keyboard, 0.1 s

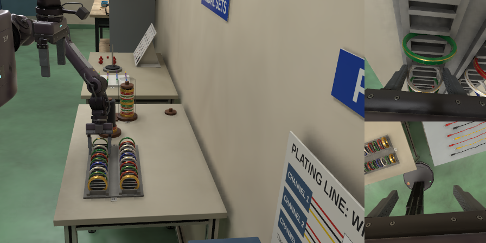R -324 310 1074, 0 100 0, -6 0 -100, 110. L -308 823 1584, 7 91 -40, 99 -1 15, 68. Base. Camera 858, 2 39 92, 100 -5 0

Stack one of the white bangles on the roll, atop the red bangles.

L> r6 x8
